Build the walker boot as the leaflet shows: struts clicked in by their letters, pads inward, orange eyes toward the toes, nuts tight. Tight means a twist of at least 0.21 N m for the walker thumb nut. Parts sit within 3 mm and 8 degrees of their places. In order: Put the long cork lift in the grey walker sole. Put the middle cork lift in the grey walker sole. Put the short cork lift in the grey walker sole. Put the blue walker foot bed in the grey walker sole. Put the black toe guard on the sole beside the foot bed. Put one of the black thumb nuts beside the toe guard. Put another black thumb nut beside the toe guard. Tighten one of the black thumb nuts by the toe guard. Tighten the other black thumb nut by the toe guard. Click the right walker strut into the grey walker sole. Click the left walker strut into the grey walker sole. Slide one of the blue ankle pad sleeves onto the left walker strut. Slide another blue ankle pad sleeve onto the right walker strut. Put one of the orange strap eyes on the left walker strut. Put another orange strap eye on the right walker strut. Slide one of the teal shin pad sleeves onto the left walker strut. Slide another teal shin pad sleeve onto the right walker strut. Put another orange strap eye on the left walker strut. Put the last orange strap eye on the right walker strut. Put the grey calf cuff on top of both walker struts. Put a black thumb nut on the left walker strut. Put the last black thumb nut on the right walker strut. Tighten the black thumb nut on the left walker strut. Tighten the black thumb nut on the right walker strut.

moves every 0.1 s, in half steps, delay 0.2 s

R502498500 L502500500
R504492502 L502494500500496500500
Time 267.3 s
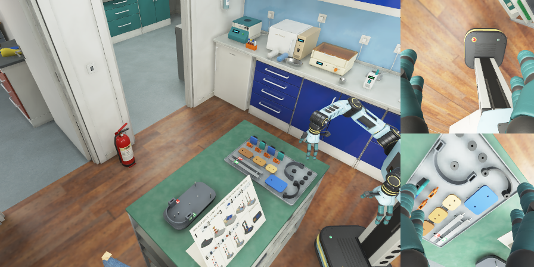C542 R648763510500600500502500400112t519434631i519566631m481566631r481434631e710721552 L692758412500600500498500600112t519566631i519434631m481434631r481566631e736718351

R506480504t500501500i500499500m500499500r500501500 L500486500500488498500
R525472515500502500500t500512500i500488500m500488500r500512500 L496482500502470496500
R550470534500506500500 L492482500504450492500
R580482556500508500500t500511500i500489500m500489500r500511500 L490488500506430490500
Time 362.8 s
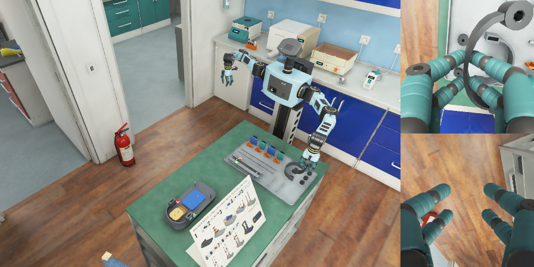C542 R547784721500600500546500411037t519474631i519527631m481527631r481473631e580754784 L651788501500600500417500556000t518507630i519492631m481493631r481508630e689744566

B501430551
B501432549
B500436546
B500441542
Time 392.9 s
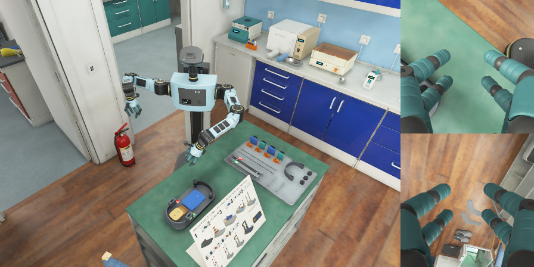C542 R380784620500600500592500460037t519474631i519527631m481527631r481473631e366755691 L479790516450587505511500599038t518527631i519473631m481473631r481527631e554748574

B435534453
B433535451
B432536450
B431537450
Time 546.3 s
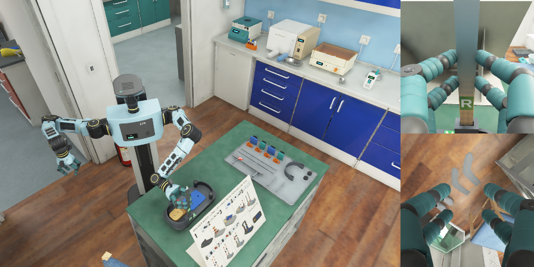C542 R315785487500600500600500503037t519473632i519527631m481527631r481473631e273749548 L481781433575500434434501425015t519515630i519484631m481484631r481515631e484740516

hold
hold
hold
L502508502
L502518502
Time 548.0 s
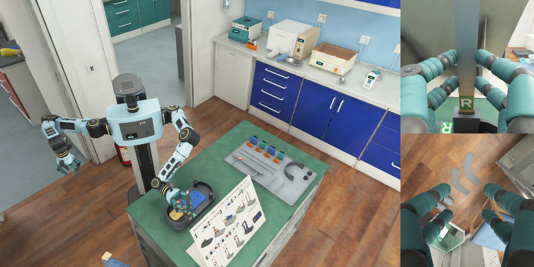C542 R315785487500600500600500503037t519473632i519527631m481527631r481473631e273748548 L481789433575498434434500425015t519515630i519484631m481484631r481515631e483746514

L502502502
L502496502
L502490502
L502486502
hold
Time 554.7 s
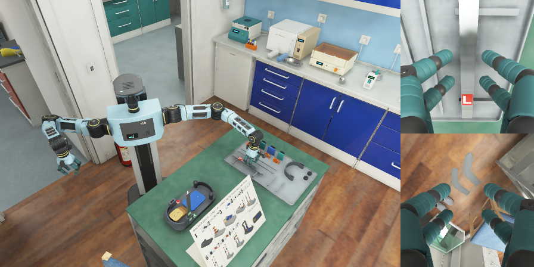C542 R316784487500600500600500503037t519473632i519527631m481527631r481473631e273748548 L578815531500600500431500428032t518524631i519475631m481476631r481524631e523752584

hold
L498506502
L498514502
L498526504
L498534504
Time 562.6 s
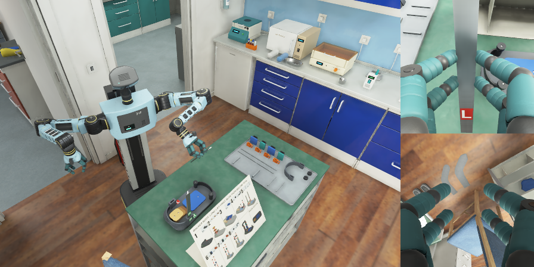C542 R323785491500600500596500528037t519473632i519527631m481527631r481473631e267749539 L495771504568552449440501420015t518514631i519483631m481483631r481515630e500736595

L411482392477506473500
L411482392477506471500e419492380
L413482392477506471500e405480390
L413482390477508471500e389472397
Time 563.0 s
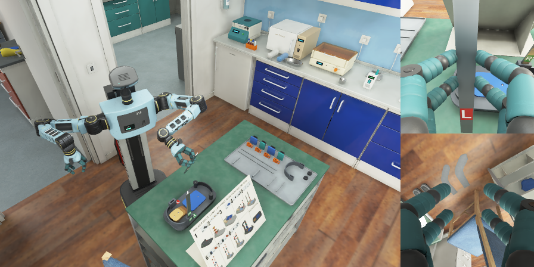C542 R323785491500600500596500528037t519473632i519527631m481527631r481473631e267749540 L482768487573537443438501422015t518515631i519483631m481483631r481515630e493735579

L413482390475508471500e378480404
L415486392477506473500e372492414
L422500402477506475500e377514424
L434514417481506479500e391532437
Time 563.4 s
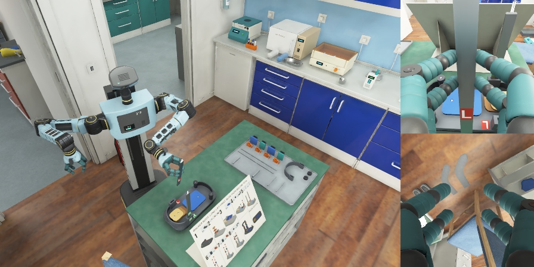C542 R323785491500600500596500528037t519473632i519527631m481527631r481473631e267748540 L466765466576515437436502423015t518515631i519483631m481483631r481515630e471732557

L455528444487504485500
L475532471492504492500
L492522490
L500512500
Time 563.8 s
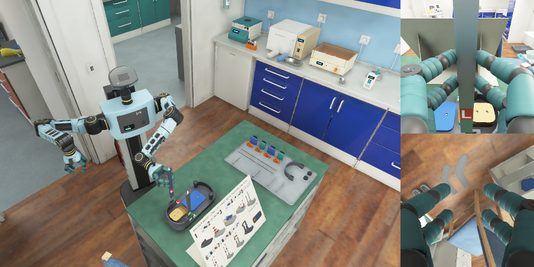C542 R323785490500600500596500528037t519473632i519527631m481527631r481473631e267748540 L458768455576502434434502424015t518515631i519483631m481483631r481515630e458735549

hold
hold
hold
hold
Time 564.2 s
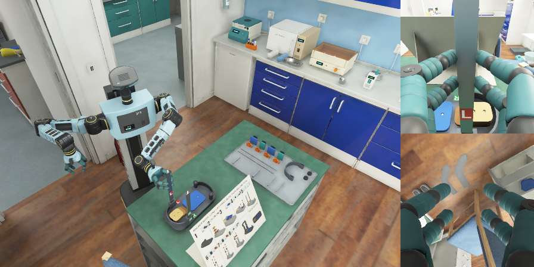C542 R323785491500600500596500528037t519473632i519527631m481527631r481473631e267749540 L457770454575501434434501425015t518515631i519483631m481483631r481515630e456738548

hold
L504498504
L506498506
hold
hold
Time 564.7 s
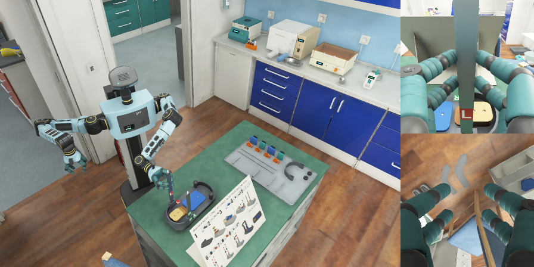C542 R323785491500600500596500528037t519473632i519527631m481527631r481473631e267749540 L457770454575501434434502425015t518515631i519483631m481483631r481515630e456738548

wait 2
L500502502498498498500
L498506500
L498512500
L498514502498500500500
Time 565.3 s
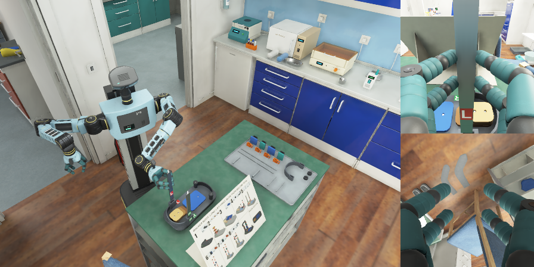C542 R323785491500600500596500528037t519473632i519527631m481527631r481473631e267749540 L458770454575500434434502425015t518515631i519483631m481483631r481515630e456738548

L500518504
L502520504
L502520504
L500518502
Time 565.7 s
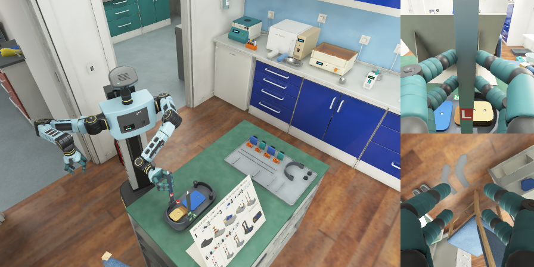C542 R323785491500600500596500528037t519473632i519527631m481527631r481473631e267749540 L457773454575500434434501425015t518515631i519483631m481483631r481515630e455740547

L500512502
hold
hold
hold
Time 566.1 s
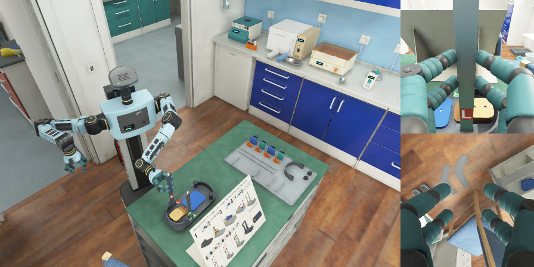C542 R323785491500600500596500528037t519473632i519527631m481527631r481473631e267749540 L457776454575499434434501425015t518515631i519483631m481483631r481515630e455742547

L502508504
L502518504
L502528504
L500530504
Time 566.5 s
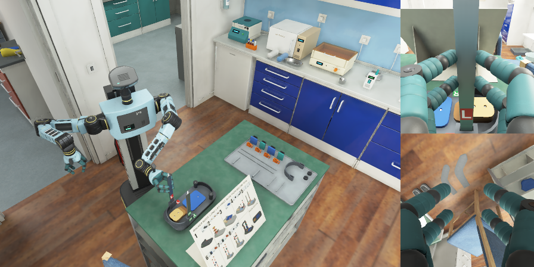C542 R323785491500600500596500528037t519473632i519527631m481527631r481473631e267749540 L457777454575499434434501425015t518515631i519483631m481483631r481515630e455742547

L500526504i500537476m500537476
L500522504
L500520504
L500522502
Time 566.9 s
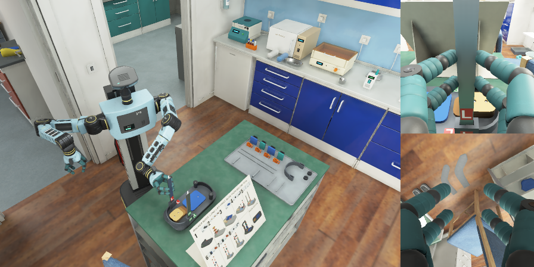C542 R323785491500600500596500528037t519473632i519527631m481527631r481473631e267748540 L457782454575499434434501425015t518515631i519483631m481484631r481515630e454745546

L502524502
L502526500t500475487i500535479m500535479r500466479
hold
hold
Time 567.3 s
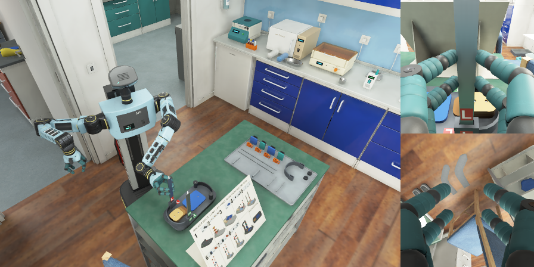C542 R323785491500600500596500528037t519473632i519527631m481527631r481473631e267748539 L457782454575498434434501425015t519515631i519483631m481484631r481515631e453747546

L500518502
L500512502
L500502502
L500496502
L500490502
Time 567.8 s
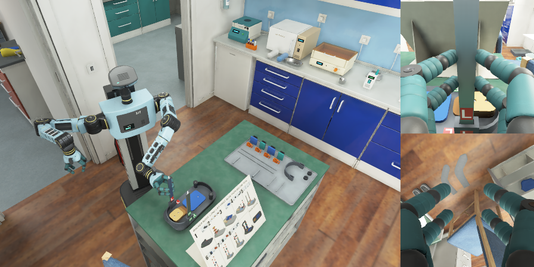C542 R323785491500600500596500528037t519473632i519527631m481527631r481473631e267749539 L457783454575498434434501425015t519515631i519483631m481484631r481515630e453747546

L500486504
L500486504
hold
hold
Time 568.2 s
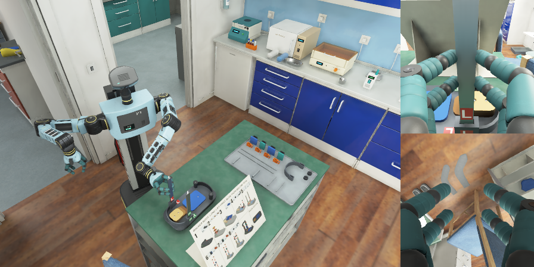C542 R323785490500600500596500528037t519473632i519527631m481527631r481473631e267749539 L458782454575500434434501425015t519514631i519483631m481484631r481515630e454745546

hold
hold
hold
hold
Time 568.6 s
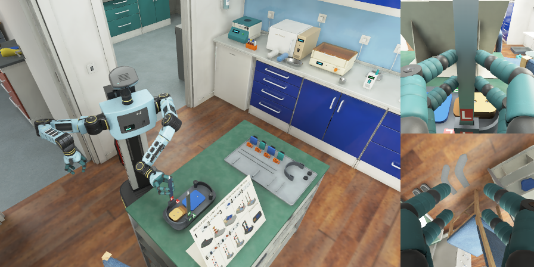C542 R323785490500600500596500528037t519473632i519527631m481527631r481473631e267749540 L457781454575500434434501425015t519514631i519483631m481484631r481515630e454745546

L500500504
L500502504t500481491i500528486m500528486r500473486
L500504504t500493497i500510496m500510496r500490496
Lt500501500i500499500m500499500r500501500
Lt500503500i500497500m500497500r500503500
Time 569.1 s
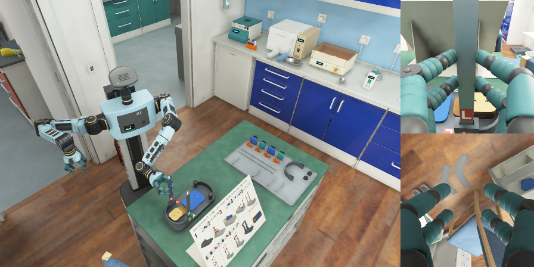C542 R323785491500600500596500528037t519473632i519527631m481527631r481473631e267749540 L457782454575500434434501425016t519515631i519483631m481483631r481515631e454745546

Lt500505500i500495500m500495500r500505500
Lt500508500i500493500m500493500r500507500
Li500496500m500495500
Lt500504500m500498500
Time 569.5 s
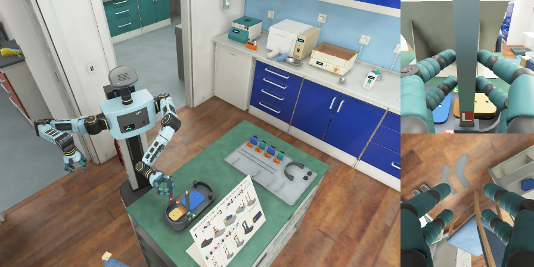C542 R323785491500600500596500528037t519473632i519527631m481527631r481473631e267748540 L457782454575499434434501425026t519520631i519478631m481478631r481520631e454745546

L500498504
hold
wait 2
L491498512
L479496523
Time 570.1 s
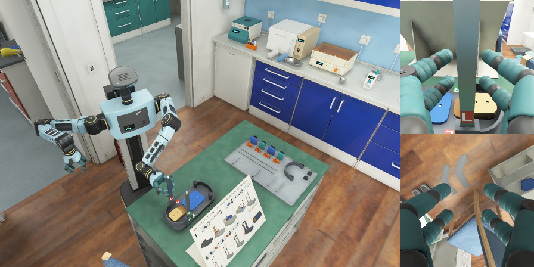C542 R323785491500600500596500528037t519473632i519527631m481527631r481473631e267749540 L457782454575500434434501425032t519524631i519476631m481476631r481524631e454745546

L462484540
L459472554504500504500
L493466576515500517500e543432528
L538472594528500533500e582410554
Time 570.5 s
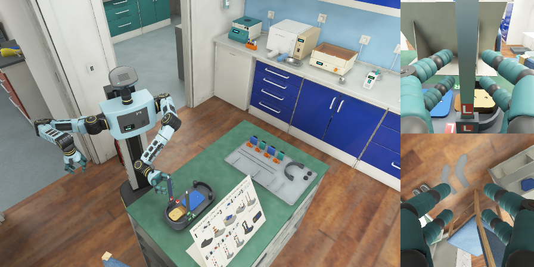C542 R323785491500600500596500528037t519473632i519527631m481527631r481473631e267749540 L452780459575500434434501425032t519524631i519476631m481476631r481524631e454742547

L573488607540498544500
L589504616546498550500
L593516616548498552500
L593520616548498554500e631490622
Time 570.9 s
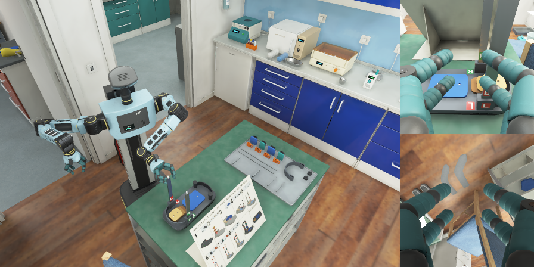C542 R323785491500600500596500528037t519473632i519527631m481527631r481473631e267748540 L460778474572527436433501426032t519524631i519476631m481476631r481524631e470729557

L591524614550498554500
L593524616550498554500
L593526614550500554500
L593524614548500554500
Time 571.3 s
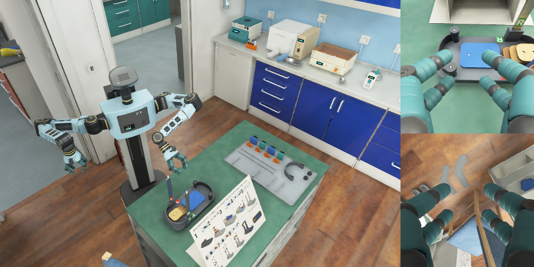C542 R323785491500600500596500528037t519473632i519527631m481527631r481473631e267748540 L473782491561559446433502426032t519524631i519476631m481476631r481524631e486728573

L593526614548500554500
L593526614548500554500
L595528614550500554500
L595528614550500554500
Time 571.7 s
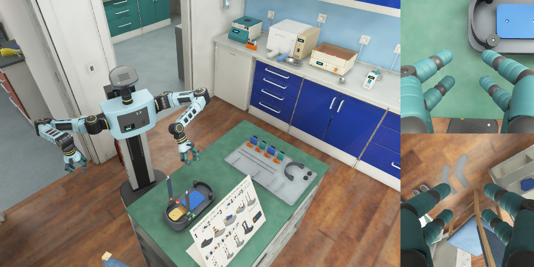C542 R323785491500600500596500528037t519473632i519527631m481527631r481473631e267748540 L487787510539586466432501426032t519524631i519476631m481476631r481524631e499732594

L595528612550500554500e511526557
L595528612550500554500
L593530612550500552500
L591534610548500552500e504518498
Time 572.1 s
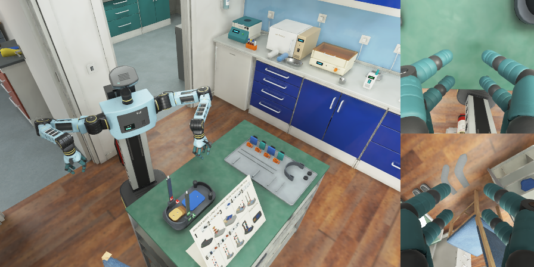C542 R323785491500600500596500528037t519473632i519527631m481527631r481473631e267748540 L504793531507600494432500427032t519524631i519476631m481476631r481524631e503739610

L582544598542500546500e503516486
L568554583536500538500
L545556556525500523500
L524548533515500513500
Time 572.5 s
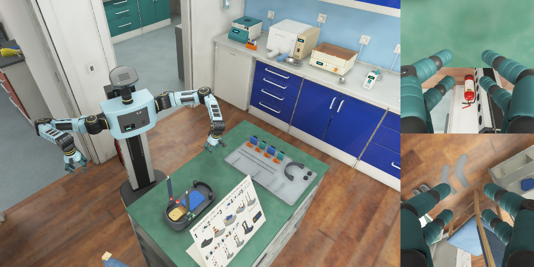C542 R323785491500600500596500528037t519473632i519527631m481527631r481473631e267748540 L517799547480596518432499427032t519524631i519476631m481476631r481524631e504742610

L509530514
hold
L500504504
hold
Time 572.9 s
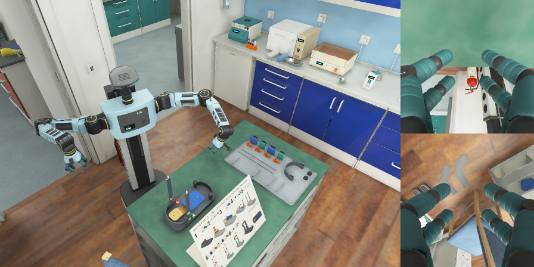C542 R323785491500600500596500528037t519473632i519527631m481527631r481473631e267748540 L520806551474593525432500427032t519524631i519476631m481476631r481524631e504744608

hold
hold
L498500502
L496500500
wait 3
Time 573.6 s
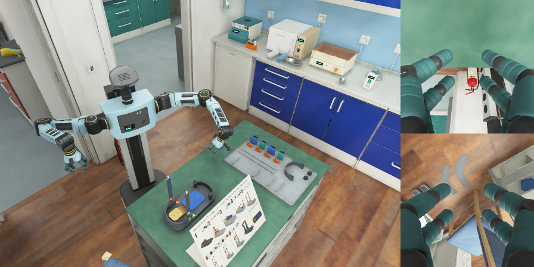C542 R323785491500600500596500528037t519473632i519527631m481527631r481473631e267748540 L520806552474593525432500427032t519524631i519476631m481476631r481524631e504744608

hold
R498494502 L498494502
R498482502e500484498 L498482502e500482498
R500462502e500464498 L498462502e500462498
R500446502e500448498 L500444502e500446498
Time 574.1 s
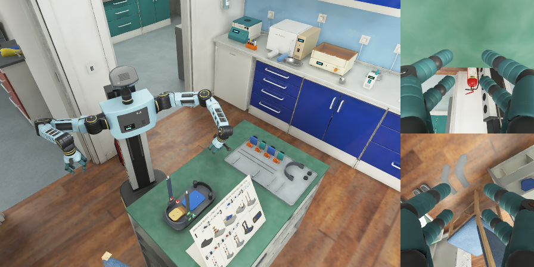C542 R323784491500600500596500528037t519473632i519527631m481527631r481473631e267748540 L520805551474593525432500427032t519524631i519476631m481476631r481524631e504744608

R500436502e500440496 L500434502e500440498
R498434502e500440496 L500434502e500438498
R498440502e500440500 L498442502e500440498
R500456502e500448502 L498458502e500450498
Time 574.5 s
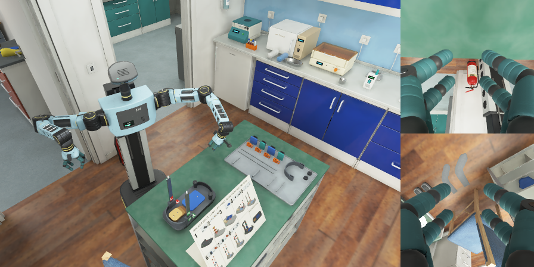C542 R323774491500600500596500528037t519473632i519527631m481527631r481473631e267739539 L520795551474593525432500427032t519524631i519476631m481476631r481524631e504734608

hold
R500492502
hold
hold
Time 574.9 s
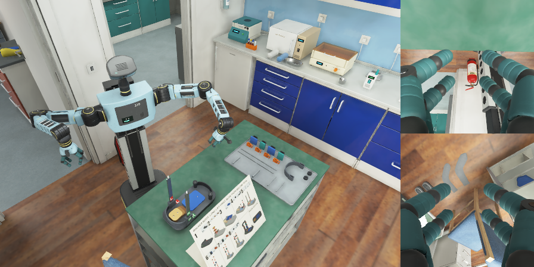C542 R323769491500600500596500528037t519473632i519527631m481527631r481473631e267733540 L520791551474593525432500427032t519524631i519476631m481476631r481524631e504728608

B501498500
B507489500
B516476500
B524462500
B528454499
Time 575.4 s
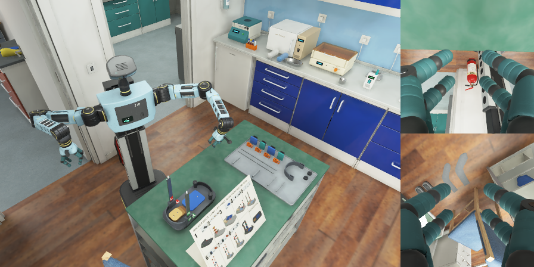C542 R323768490500600500596500528037t519473632i519527631m481527631r481473631e266733538 L519791551474593524432500427032t519524631i519476631m481476631r481524631e503728606

B529452499
B527457500
B521467500
B513481500
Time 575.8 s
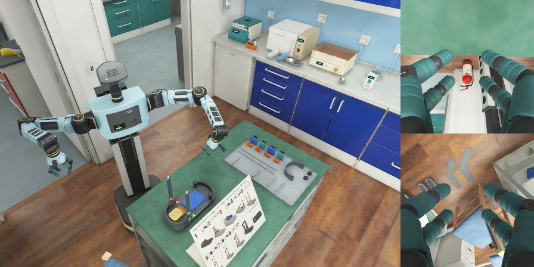C542 R313769470500600500596500528037t519473632i519527631m481527631r481473631e257733521 L509790531474593525432501427032t519524631i519476631m481476631r481524631e494728588

B505497500
L506500510 B504512500
B507526500
B512539500
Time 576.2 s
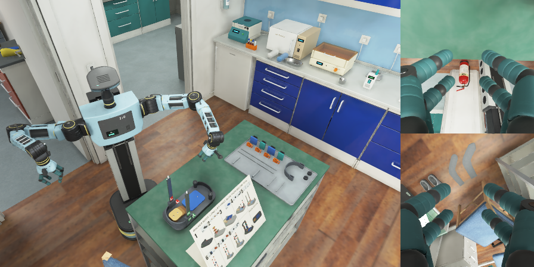C542 R309769461500600500596500528037t519473632i519527631m481527631r481473631e254733511 L505790522474593525432501427032t519524631i519476631m481476631r481524631e491728579

B516550500
B519557500
B520561500
B519562500
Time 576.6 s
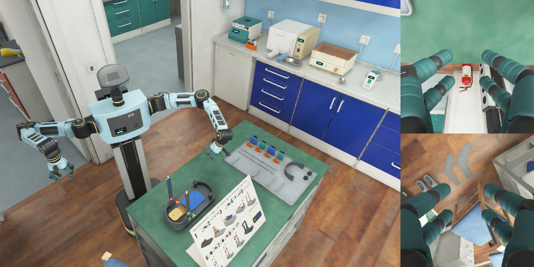C542 R322769465500600500596500528037t519473632i519527631m481527631r481473631e267733514 L519790526474593525432501427032t519524631i519476631m481476631r481524631e504728582

B518559500
B517553500
B514544500
B510533500
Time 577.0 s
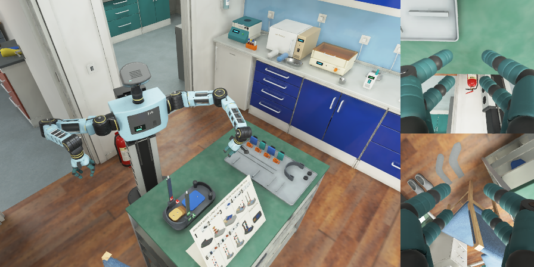C542 R349769471500600500596500528037t519473632i519527631m481527631r481473631e292733520 L545791532474593525432500427032t519524631i519476631m481476631r481524631e529728588

B506519500
hold
hold
hold
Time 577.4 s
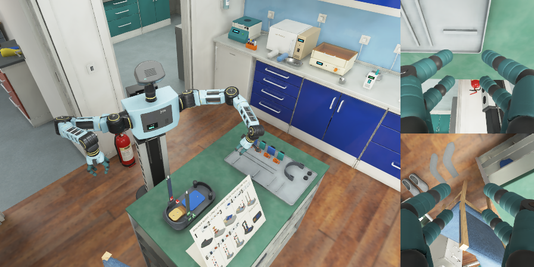C542 R364769475500600500596500528037t519473632i519527631m481527631r481473631e307733524 L561791535474593525432500427032t519524631i519476631m481476631r481524631e544728591

hold
hold
L506490504
L506478510
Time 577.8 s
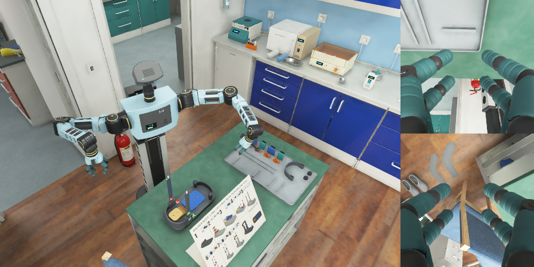C542 R362769475500600500596500528037t519473632i519527631m481527631r481473631e307733524 L559790535474593525432501427032t519524631i519476631m481476631r481524631e544728591

L519466529
L536468554
L558484579
L574506595
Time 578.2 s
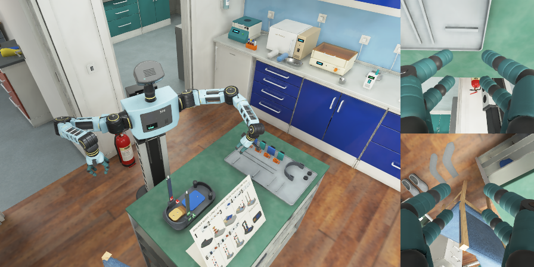C542 R363769475500600500596500528037t519473632i519527631m481527631r481473631e307733524 L561788536474593525432500427032t519524631i519476631m481476631r481524631e544728592

L581522604
L583528608
L581528608
L581528608
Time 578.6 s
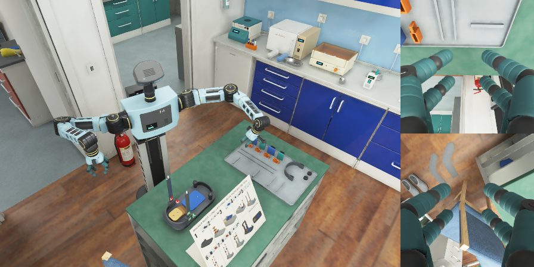C542 R363769475500600500596500528037t519473632i519527631m481527631r481473631e307733524 L571787550474593524432500427032t519524631i519476631m481476631r481524631e544729601

L581530608
L579532606500500500500
L570544595
L559554577
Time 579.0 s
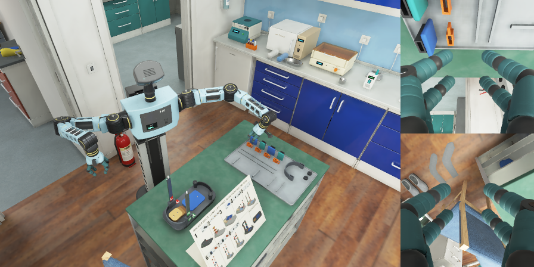C542 R363769475500600500596500528037t519473632i519527631m481527631r481473631e307733524 L585792567473593524432499427032t519524631i519476631m481476631r481524631e544732606

L538554550
L521544527
L508528510
hold
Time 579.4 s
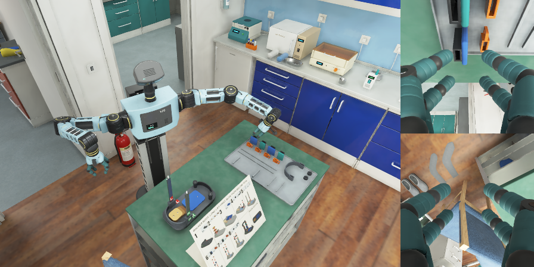C542 R363769475500600500596500528037t519473632i519527631m481527631r481473631e307733524 L595800581472593524432498427032t519524631i519476631m481476631r481524631e544736604

hold
hold
L498498502
hold
